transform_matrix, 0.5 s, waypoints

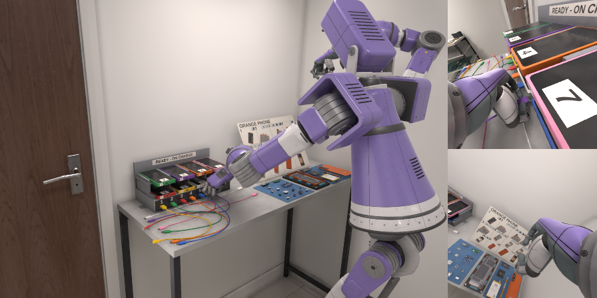R 399 -274 1332, 0 0 -100, 100 0 0, 11, tips 17 28 106, 17 66 108, 6 43 74, -10 40 66. L 551 221 865, 35 -2 -94, -1 -100 2, 5, tips 19 -32 107, 18 -59 108, 6 -45 63, -10 -43 57. Base. Camera -479 1000 1428, 74 -61 -27, -63 -77 1
right matrix: -0.002 1.000 0.001 0.399 1.000 0.002 0.000 -0.274 0.000 0.001 -1.000 1.332; gripper: 0.011; thumb: 0.017 0.028 0.106; index: 0.017 0.066 0.108; middle: 0.006 0.043 0.074; ring: -0.010 0.040 0.066
left matrix: 0.938 -0.009 0.347 0.551 -0.001 -1.000 -0.023 0.221 0.347 0.021 -0.938 0.865; gripper: 0.005; thumb: 0.019 -0.032 0.107; index: 0.018 -0.059 0.108; middle: 0.006 -0.045 0.063; ring: -0.010 -0.043 0.057
base: 0.000 0.000 0.000

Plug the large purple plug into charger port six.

right matrix: -0.001 1.000 0.000 0.400 1.000 0.001 0.000 -0.274 0.000 0.000 -1.000 1.332; thumb: 0.017 0.028 0.105; ring: -0.010 0.040 0.067
left matrix: 0.936 0.046 0.350 0.559 0.050 -0.999 -0.005 0.222 0.349 0.022 -0.937 0.865; gripper: 0.000; thumb: 0.021 -0.053 0.095; index: 0.023 -0.039 0.094; ring: -0.010 -0.043 0.055
